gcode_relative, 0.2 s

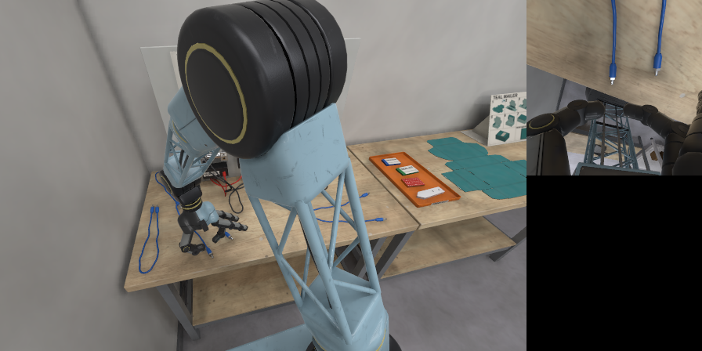R 483 235 87, -14 -11 -98, 35 -94 6, 26, tips 0 -26 158, 30 125 157, 0 23 160, -30 125 157. Base. Head -16 40. Camera 22 180 750, 74 -21 -64, -28 -96 0

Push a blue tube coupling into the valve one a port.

G91 G1 X1.6 Y0.6 Z-2.3 A-0.2 B0.3 C0.0 S26.1
